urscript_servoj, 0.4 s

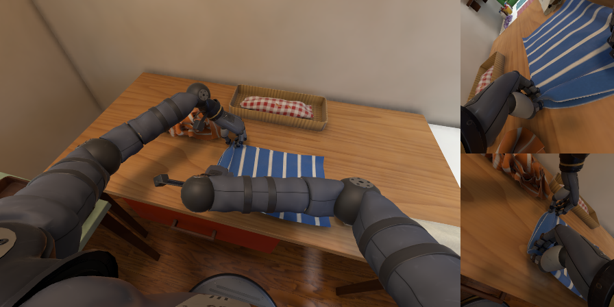R joints 59 -5 -95 101 22 -103 100, 390 142 856, 2 1 -100, 100 1 2, 1, tips 17 42 122, 22 58 125, 4 58 125, -13 54 121, -27 56 109. L joints 53 32 -54 74 87 -70 -55, 584 132 855, 0 -2 -100, -15 99 -2, 1, tips 15 -41 122, 20 -57 124, 4 -58 124, -12 -56 122, -28 -58 110. Torso joints 703. Base. Head 15 52. Camera 121 19 1407, 60 16 -79, 26 -97 0
servoj([1.0366, -0.0841, -1.6497, 1.7643, 0.3832, -1.7928, 1.7456]) # right
rq_move(251) # right
set_thumb([0.017, 0.042, 0.122]) # right
set_index([0.022, 0.058, 0.125]) # right
set_middle([0.004, 0.058, 0.125]) # right
set_ring([-0.013, 0.054, 0.121]) # right
set_little([-0.027, 0.056, 0.109]) # right
servoj([0.9235, 0.5531, -0.9365, 1.2837, 1.5163, -1.2248, -0.9642]) # left
rq_move(251) # left
set_thumb([0.015, -0.041, 0.122]) # left
set_index([0.020, -0.057, 0.124]) # left
set_middle([0.004, -0.058, 0.124]) # left
set_ring([-0.012, -0.056, 0.122]) # left
set_little([-0.028, -0.058, 0.110]) # left
set_torso([0.703])
set_base([0.000, 0.000, 0.0000])
set_head([0.2606, 0.9070])

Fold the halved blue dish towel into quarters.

servoj([1.0372, -0.0761, -1.6404, 1.7781, 0.3848, -1.7912, 1.7475]) # right
rq_move(255) # right
set_thumb([0.018, 0.062, 0.112]) # right
set_index([0.020, 0.045, 0.120]) # right
set_middle([0.004, 0.051, 0.122]) # right
set_ring([-0.013, 0.054, 0.122]) # right
servoj([0.9275, 0.5516, -0.9373, 1.2828, 1.5139, -1.2287, -0.9604]) # left
rq_move(255) # left
set_thumb([0.019, -0.063, 0.112]) # left
set_index([0.020, -0.045, 0.120]) # left
set_middle([0.004, -0.052, 0.122]) # left
set_ring([-0.012, -0.053, 0.122]) # left
set_little([-0.027, -0.056, 0.110]) # left
set_base([0.000, 0.000, -0.0003])
